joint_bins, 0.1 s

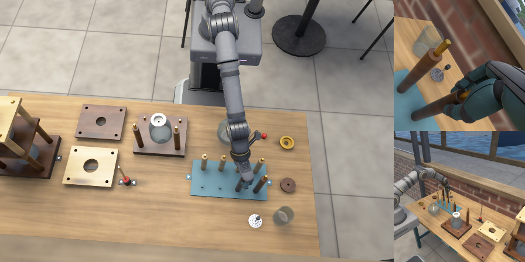R joints 0 62 15 66 -9 17 -9, 662 126 150, 0 0 -100, 94 34 0, 16, tips 13 24 105, 17 53 106, 3 52 105. Torso joints 578. Base. Camera 1012 -47 1206, -45 0 -90, -6 100 3

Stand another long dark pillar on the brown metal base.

129 124 129 130 128 130 128 5 128 128 128 128 128 128 128 128 128 128 128 128 128
